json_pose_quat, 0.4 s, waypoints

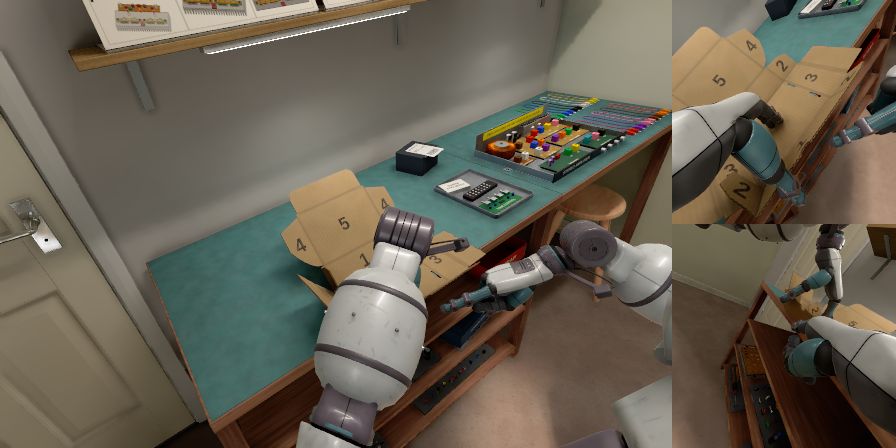R 473 -38 761, 19 27 -94, 55 77 33, 0, tips 38 102 108, 37 168 130, 7 39 92. L 580 114 833, -13 7 -99, -89 44 15, 119, tips 21 14 152, 30 -130 153, 6 -133 154. Base. Camera 159 499 1431, 72 -42 -56, -57 -82 -11
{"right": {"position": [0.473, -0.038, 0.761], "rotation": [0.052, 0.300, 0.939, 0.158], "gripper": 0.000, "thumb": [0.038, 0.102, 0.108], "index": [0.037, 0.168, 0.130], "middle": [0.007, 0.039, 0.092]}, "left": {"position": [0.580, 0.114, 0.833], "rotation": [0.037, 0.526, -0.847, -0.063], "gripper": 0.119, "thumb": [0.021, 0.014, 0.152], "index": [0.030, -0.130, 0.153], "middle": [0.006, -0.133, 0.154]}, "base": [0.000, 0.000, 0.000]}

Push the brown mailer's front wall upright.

{"right": {"position": [0.476, -0.019, 0.760], "rotation": [0.053, 0.300, 0.939, 0.160], "thumb": [0.038, 0.102, 0.109], "index": [0.037, 0.176, 0.122], "middle": [0.007, 0.044, 0.086]}, "left": {"position": [0.577, 0.117, 0.825], "rotation": [0.053, 0.521, -0.848, -0.079], "gripper": 0.110, "thumb": [0.021, 0.013, 0.152], "index": [0.030, -0.129, 0.154], "middle": [0.006, -0.122, 0.156]}}
